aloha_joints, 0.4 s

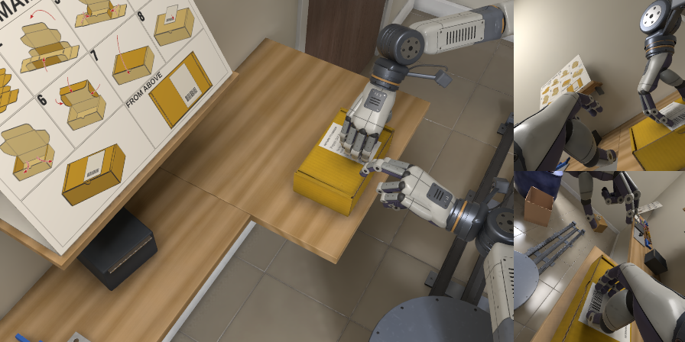R joints 23 39 -53 109 67 -63 -44, 381 -73 898, 1 1 -100, -1 100 1, 40, tips 16 20 125, 21 74 125, 4 75 126, -12 75 122, -27 77 109. L joints -21 29 -63 120 82 67 -85, 308 66 973, 79 0 -61, -61 -1 -79, 70, tips 15 -4 124, 24 -89 126, 7 -89 126, -10 -41 66, -22 -39 59. Torso joints 842. Base. Camera 176 699 1809, 32 -52 -79, -85 -53 0
[-0.371, 0.499, -1.098, 2.099, 1.436, 1.173, -1.490, 0.73, 0.015, -0.004, 0.124, 0.024, -0.089, 0.126, 0.007, -0.089, 0.126, -0.010, -0.041, 0.066, -0.022, -0.039, 0.059, 0.409, 0.677, -0.918, 1.909, 1.164, -1.096, -0.771, 0.42, 0.016, 0.020, 0.125, 0.021, 0.074, 0.125, 0.004, 0.075, 0.126, -0.012, 0.075, 0.122, -0.027, 0.077, 0.109, 0.842, 0.000, 0.000, 0.000]

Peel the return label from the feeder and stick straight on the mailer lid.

[-0.372, 0.499, -1.098, 2.099, 1.434, 1.174, -1.490, 0.73, 0.015, -0.004, 0.124, 0.024, -0.089, 0.126, 0.007, -0.090, 0.126, -0.010, -0.041, 0.066, -0.021, -0.039, 0.059, 0.420, 0.728, -0.885, 1.985, 1.210, -1.126, -0.736, 0.54, 0.018, 0.008, 0.124, 0.021, 0.084, 0.125, 0.004, 0.084, 0.126, -0.012, 0.084, 0.122, -0.027, 0.085, 0.109, 0.842, 0.000, 0.000, 0.000]
